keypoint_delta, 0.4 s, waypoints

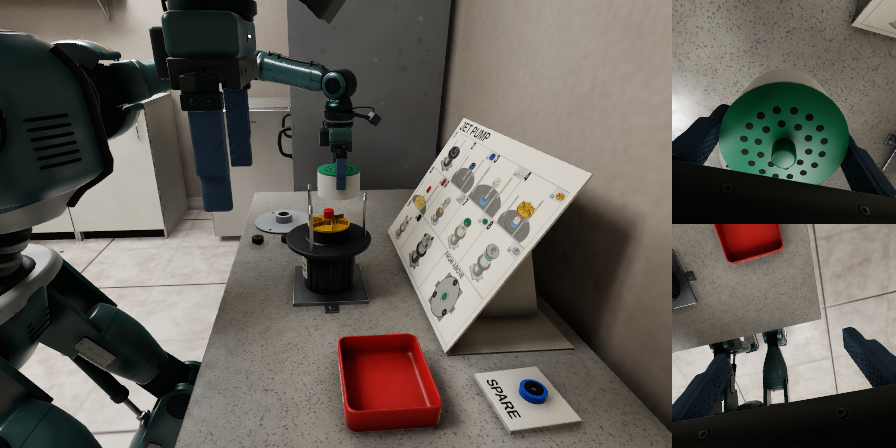R -91 100 345, 0 100 1, 7 1 -100, 110. L 8 284 934, 0 100 0, 8 0 -100, 100. Base. Camera 404, 0 40 92, 100 0 0

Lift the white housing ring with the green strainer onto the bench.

R500500500500500500500501500 L501574510500499505501499493 B500500500
